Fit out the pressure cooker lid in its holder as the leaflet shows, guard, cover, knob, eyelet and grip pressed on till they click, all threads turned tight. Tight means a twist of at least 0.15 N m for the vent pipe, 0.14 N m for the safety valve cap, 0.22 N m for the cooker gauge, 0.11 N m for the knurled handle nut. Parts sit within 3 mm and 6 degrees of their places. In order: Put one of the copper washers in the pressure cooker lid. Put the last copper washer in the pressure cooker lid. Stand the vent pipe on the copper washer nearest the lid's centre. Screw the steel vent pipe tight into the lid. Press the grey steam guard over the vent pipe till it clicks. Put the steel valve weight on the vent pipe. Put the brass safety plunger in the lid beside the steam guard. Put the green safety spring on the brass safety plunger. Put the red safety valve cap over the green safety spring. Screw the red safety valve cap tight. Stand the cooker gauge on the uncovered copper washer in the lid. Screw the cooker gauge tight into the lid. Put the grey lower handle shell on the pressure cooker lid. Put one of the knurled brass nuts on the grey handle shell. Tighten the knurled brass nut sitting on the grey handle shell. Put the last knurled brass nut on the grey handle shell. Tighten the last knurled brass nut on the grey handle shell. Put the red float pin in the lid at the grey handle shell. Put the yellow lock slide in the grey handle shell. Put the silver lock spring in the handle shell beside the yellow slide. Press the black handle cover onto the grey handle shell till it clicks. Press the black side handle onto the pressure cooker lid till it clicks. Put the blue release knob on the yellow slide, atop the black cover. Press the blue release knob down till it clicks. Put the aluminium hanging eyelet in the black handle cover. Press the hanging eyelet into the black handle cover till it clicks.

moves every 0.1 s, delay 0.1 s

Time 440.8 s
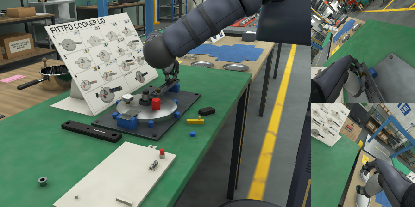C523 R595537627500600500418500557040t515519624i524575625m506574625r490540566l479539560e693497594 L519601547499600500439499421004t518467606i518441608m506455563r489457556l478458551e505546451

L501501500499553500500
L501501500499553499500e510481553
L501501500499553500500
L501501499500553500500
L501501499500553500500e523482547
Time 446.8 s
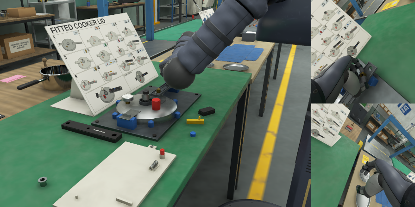C523 R595537627500600500418500557040t515519624i524575625m506574625r490540566l479539560e693497594 L518601546499600500558500418003t518467606i519441608m507456565r490459558l478459553e517560447

L500501500500547499500
L499501500500545499500m500499499r500499499l500499499
L499501500500543499500
L499501500500541499500
L499501500500542499500
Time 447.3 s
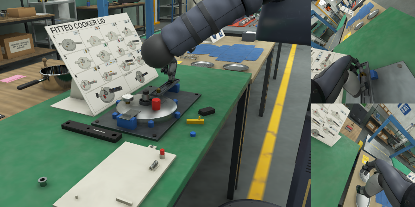C523 R595537627500600500418500557040t515519624i524575625m506574625r490540566l479539560e693497594 L519601546499600499473499404004t518467606i519441608m507456563r490458556l478458551e503543446

L499501500500543500500
L499501500500545500500
L499501500499549500500
L500501500499551500500
L500501500499551499500
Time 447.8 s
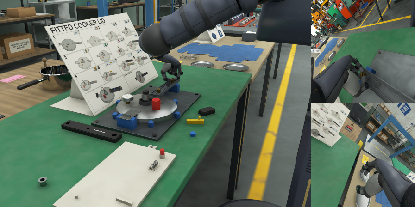C523 R595537627500600500418499557040t515519624i524575625m506574625r490540566l479539560e693497594 L519601546499600500410499457004t518467606i519441608m507455562r490458556l478458551e503539463

L500501500499551499500e518482554
L500501500499551500500
L500501500499551501500
L501501500499552501500
L500501500499552500500
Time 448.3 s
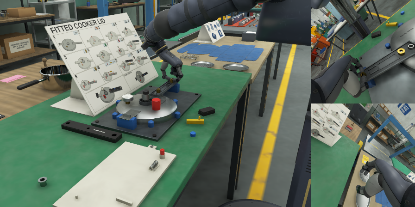C523 R595537627500600500418500557040t515519624i524575625m506574625r490540566l479539560e693497594 L519601546500600501414499551004t518467606i519441608m507455562r490458556l478458551e513532489

L500501499499551500500
L500501500499540500500
L501501500499520501500
L501501500499507501500t500496498i500505498
L501501500499503500500t499500500i500501500
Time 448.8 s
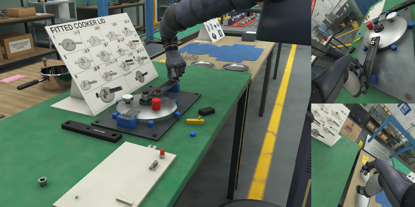C523 R595537627500600500418500557040t515519624i524575625m506574625r490540566l479539560e693497594 L519601546500600500472500596004t518467606i519441608m507455562r490458556l478458551e520529498

Lt500502500i500499500
Lt500503500i500497500
L500500500500500500500t500505502i500496500
Lt500503500
Lt500501500i500497500m500501504r500501502l500501501
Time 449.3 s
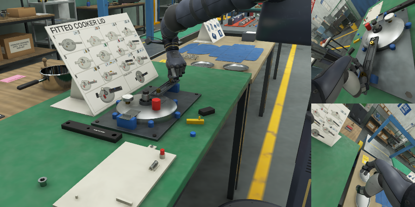C523 R595537627500600500418500557040t515519624i524575625m506574625r490540566l479539560e693497594 L519602546500600500475500597008t518470607i518438608m507455562r490458556l478458551e520529499

Li499498500m500501506r500502506l501503503
L500500500500497500500m500500506l501502506
L500500501500479500500t499499500m500500506l501501503
L501500501500459500500m500500506r500500502l500500502e493503491
L499500500500450500500r500500502l500500502
